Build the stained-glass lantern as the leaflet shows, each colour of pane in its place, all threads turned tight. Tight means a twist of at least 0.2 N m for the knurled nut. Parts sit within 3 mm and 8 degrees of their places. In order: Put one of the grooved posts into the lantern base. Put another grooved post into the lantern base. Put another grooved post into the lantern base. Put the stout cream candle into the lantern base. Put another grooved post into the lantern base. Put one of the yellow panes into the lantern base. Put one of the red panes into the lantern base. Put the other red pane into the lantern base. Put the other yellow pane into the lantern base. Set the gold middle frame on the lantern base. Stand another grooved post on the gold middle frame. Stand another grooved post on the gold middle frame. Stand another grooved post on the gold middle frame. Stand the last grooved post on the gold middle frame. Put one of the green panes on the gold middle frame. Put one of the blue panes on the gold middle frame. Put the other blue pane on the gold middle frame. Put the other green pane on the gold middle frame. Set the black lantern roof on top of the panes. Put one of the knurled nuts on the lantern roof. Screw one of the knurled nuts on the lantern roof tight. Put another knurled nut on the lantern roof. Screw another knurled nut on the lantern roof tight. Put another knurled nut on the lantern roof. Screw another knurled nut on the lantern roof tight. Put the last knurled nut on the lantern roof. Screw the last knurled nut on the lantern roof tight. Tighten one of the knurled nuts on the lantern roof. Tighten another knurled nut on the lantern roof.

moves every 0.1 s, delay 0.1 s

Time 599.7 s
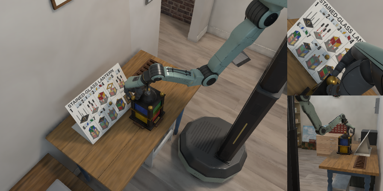C553 R488762454500600500406500535012t519535648i521578649m508554583r487550576e591740475

Rt488503500i512497500
Rt485507500i514493500
Rt489509500i510492500
Rt496508500i503492500
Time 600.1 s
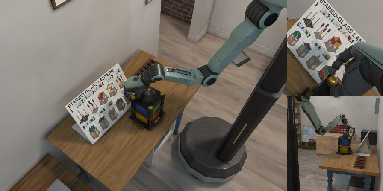C553 R488762454500600500406500535010t507536648i533576650m508554583r487550576e591739475

Rt504509500i497492499
Rt508509499i495491498
Rt508506500
Rt508505499i496495498
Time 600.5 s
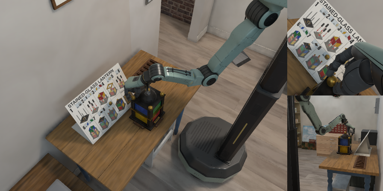C553 R488762454500600501406500535000t504544648i535568650m508554583r487550576e591739475

Rt508504499i495495498
Rt509504499i494496498
Rt511504499i494496498
Rt512505498i494495497
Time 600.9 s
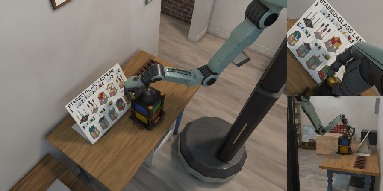C553 R488762454500600500406500535002t506541648i532571650m508554583r487550576e591740475

Rt512506498i494494497
Rt510507497i494493497
Rt509509498
Rt503499500i497502500
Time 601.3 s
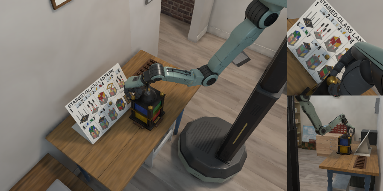C553 R488762454500600500406500535007t516538648i523574650m508554583r487550576e591740476

Rt501496500i499505500
Rt501496500i500505500
Rt497497500i504503500
Rt491501500i510499500
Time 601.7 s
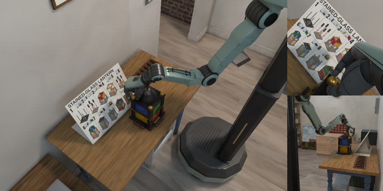C553 R488762454500600500406500535013t519534648i521579650m508554583r487550576e591739475

Rt485506500i514495500
Rt486509500i513492500
Rt493509500i506492500
Rt501509499i499492499
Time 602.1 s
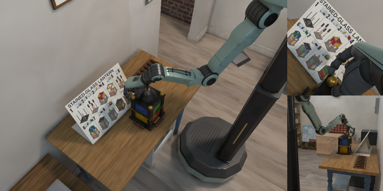C553 R488762454500600500406500535007t504538649i536575650m508554583r487550576e591739475

Rt507509499i495491498
Rt508508499i495491498
Rt508504500i496495499
Rt509504499i496495498
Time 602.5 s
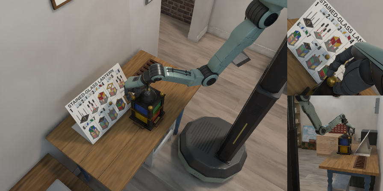C553 R488762454500600500406500535000t504545648i535568650m508554583r487550576e591739475

Rt510503499i495496498
Rt510504498i494496497
Rt511505498i493496497
Rt512506498i494495497
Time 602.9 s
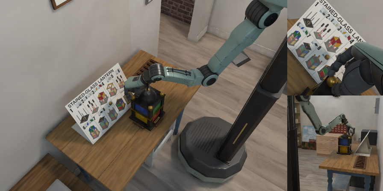C553 R488762454500600500406500535003t507540648i531571650m508554583r487550576e591740476

Rt511507498i494494498
Rt510508498
Ri498492498
Rt503498500i498502500
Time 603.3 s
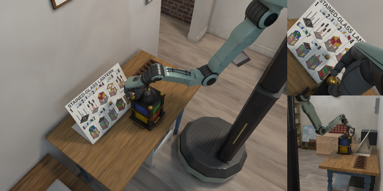C553 R488762454500600501406500535009t516537648i523575650m508554583r487550576e591740476

Rt501495500i499505500
Rt499496500i501504500
Rt493499500i507501500
Rt487504500i512496500
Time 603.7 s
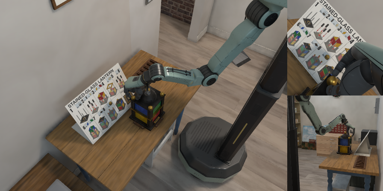C553 R488762454500600500406500535015t518533649i521579650m508554583r487550576e591739475

Rt485508500i514493500
Rt490509499i509492499
Rt498509499i502492499
Rt505509499i496491498
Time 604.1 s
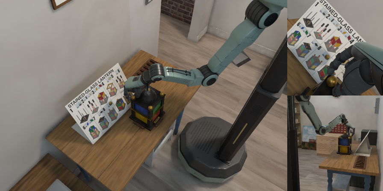C553 R488762454500600500406500535005t502539649i537573650m508554583r487550576e591739475

Rt508509499i495491498
Rt508505500i496495499
Rt508504500
Rt509504500i496496498
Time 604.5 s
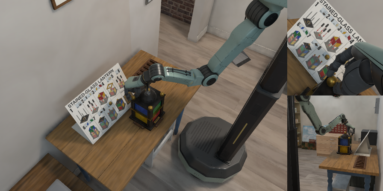C553 R488762454500600500406500535000t504544648i535568650m508554583r487550576e591739475

Rt510504499i495496498
Rt511504498i494496497
Rt512505498i493495497
Rt512506498i494494498
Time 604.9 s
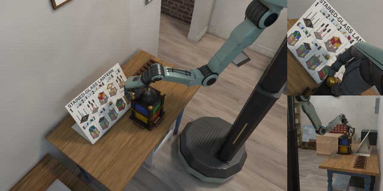C553 R488762454500600500406500535004t508540648i530572650m508554583r487550576e591739475

Rt511508498i494493498
Rt509509498
Rt504499500i498501500
Rt502496499i500504499
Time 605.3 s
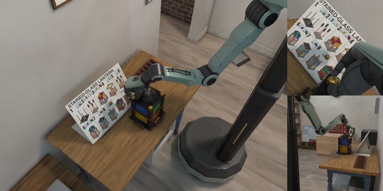C553 R488762454500600501406500535009t518537649i521575650m508554583r487550576e591740476

Rt500496499i500504499
Rt495498500i504502500
R500500500t489502500i511499500
Rt485507500i514494500
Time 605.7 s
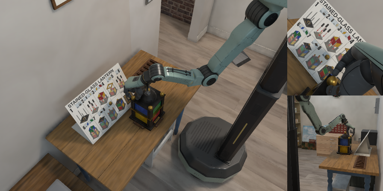C553 R488762454500600500406500535015t517533648i522579649m508554583r487550576e591739475

Rt487509500i512492500
Rt495508500i505492500
Rt503509500i498492499
Rt508509499i494491498
